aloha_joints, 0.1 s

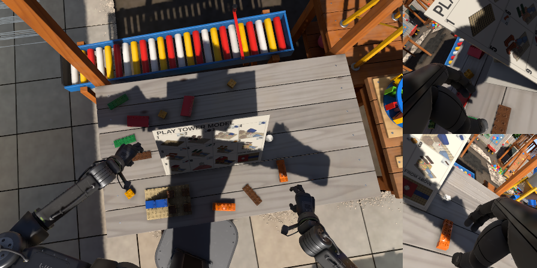R joints 51 69 -82 130 22 -53 69, 438 -205 948, 9 6 -99, 97 20 10, 42, tips 13 12 104, 20 67 105, 5 67 105, -9 34 55, -18 33 50. L joints -64 75 32 121 50 -31 28, 366 395 917, -1 -4 -100, -99 13 0, 42, tips 13 -12 104, 20 -66 105, 6 -67 105, -8 -34 55, -18 -33 50. Torso joints 813. Base. Camera 370 140 1933, 17 5 -98, 37 -93 1
[-1.112, 1.305, 0.555, 2.110, 0.873, -0.544, 0.494, 0.53, 0.013, -0.012, 0.104, 0.020, -0.066, 0.105, 0.006, -0.067, 0.105, -0.008, -0.034, 0.055, -0.018, -0.033, 0.050, 0.893, 1.210, -1.427, 2.266, 0.384, -0.922, 1.206, 0.52, 0.013, 0.012, 0.104, 0.020, 0.067, 0.105, 0.005, 0.067, 0.105, -0.009, 0.034, 0.055, -0.018, 0.033, 0.050, 0.813, 0.000, 0.000, 0.000]

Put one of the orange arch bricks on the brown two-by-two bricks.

[-1.128, 1.305, 0.579, 2.101, 0.912, -0.532, 0.450, 0.52, 0.013, -0.012, 0.105, 0.020, -0.066, 0.105, 0.006, -0.068, 0.105, -0.008, -0.034, 0.055, -0.018, -0.033, 0.050, 0.858, 1.073, -1.408, 2.189, 0.291, -1.128, 1.384, 0.53, 0.013, 0.012, 0.104, 0.020, 0.067, 0.105, 0.005, 0.067, 0.105, -0.009, 0.034, 0.055, -0.017, 0.033, 0.050, 0.812, 0.000, 0.000, 0.000]
